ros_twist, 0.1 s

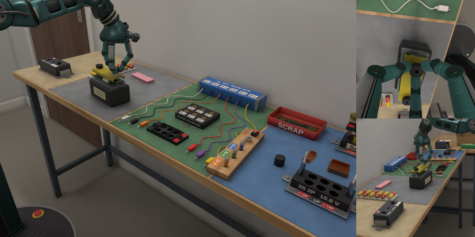R 243 437 938, -3 -4 -100, -53 -85 5, 19, tips 0 -17 152, 16 9 152, -16 9 152. Base. Camera 917 -247 1272, -45 74 -49, 85 53 2

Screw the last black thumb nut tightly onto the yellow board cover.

twist: {linear: {x: -0.001, y: 0.000, z: -0.020}, angular: {x: 0.00, y: 0.00, z: 0.00}}
gripper: {position: 0.005}
thumb: {thumb_x: 0.000, thumb_y: 0.000, thumb_z: 0.000}
index: {index_x: 0.000, index_y: 0.000, index_z: 0.000}
middle: {middle_x: 0.000, middle_y: 0.000, middle_z: 0.000}
cmd_vel: {linear: {x: 0.000, y: 0.000}, angular: {z: 0.00}}
